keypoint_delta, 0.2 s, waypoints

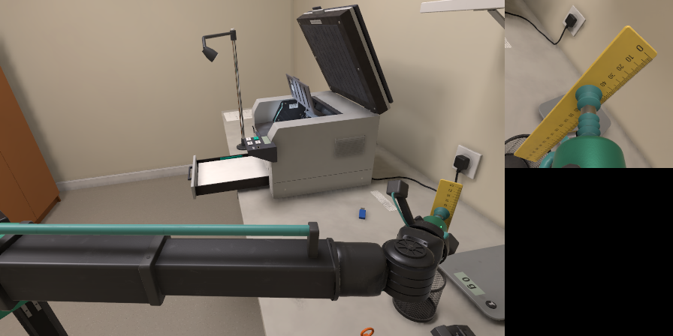R 323 337 417, 70 9 71, 50 -77 -39, 0. Camera 570, -4 46 89, 100 8 0

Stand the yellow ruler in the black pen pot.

R503543504500500501500500501
